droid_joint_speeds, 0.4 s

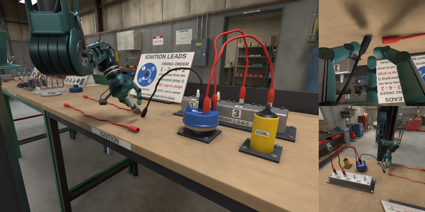R joints -66 -7 108 -32 -111 -8, 311 236 61, 58 27 -77, 11 91 40, 22, tips 0 -34 153, 10 6 152, -11 6 152. Torso joints 819. Base. Camera 103 -427 234, 42 87 -25, 90 -43 0

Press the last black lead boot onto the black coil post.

[0.15, 0.13, -0.30, 0.05, 0.19, 0.04, 0.85, 0.000, 0.000, 0.000, 0.000, 0.000, 0.000, 0.000, 0.000, 0.000, 0.000, 0.000, 0.000, 0.000]
